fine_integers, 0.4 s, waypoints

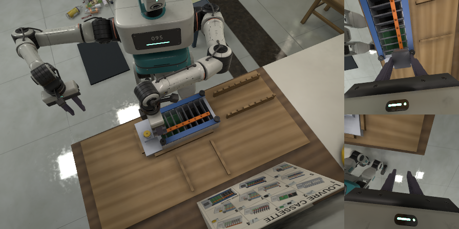R 361 -390 150, 0 0 -100, 29 -96 0, 39. L 490 -41 162, -2 1 -100, 97 25 -2, 56. Base. Camera 869 39 1006, -45 -2 -89, 10 99 -7
36071,-39002,14956,-31061,-4579,-15,3882,48994,-4076,16236,-19175,-24660,101,5609,0,0,0

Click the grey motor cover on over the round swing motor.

36035,-38952,14988,-31055,-4574,-26,3882,47996,-9803,13836,-18681,-25169,28,4772,-2,4,-2
